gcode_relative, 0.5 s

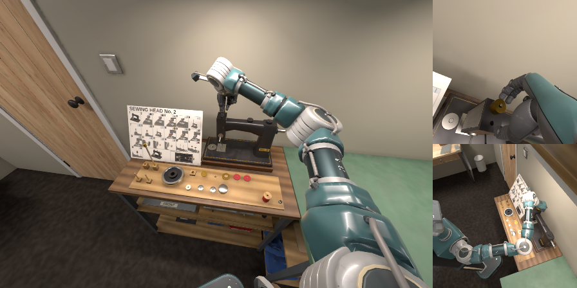R 681 -278 300, 1 0 -100, 76 -65 0, 46, tips 8 9 124, 24 70 126, 6 71 125, -10 41 64, -22 40 58. Base. Head -21 44. Camera 130 -34 654, 68 -25 -69, -35 -94 0

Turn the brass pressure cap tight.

G91 G1 X1.6 Y0.2 Z-1.1 A0.3 B0.6 C32.0 S29.8
M100 (thumb) 6.6 12.1 0.5
M100 (index) 0.2 -3.7 -0.2
M100 (middle) 0.1 -2.5 -0.1
M100 (ring) 0.0 -1.1 1.5
M100 (little) 0.6 -0.5 1.1
M100 (base) 0.1 0.0 0.2
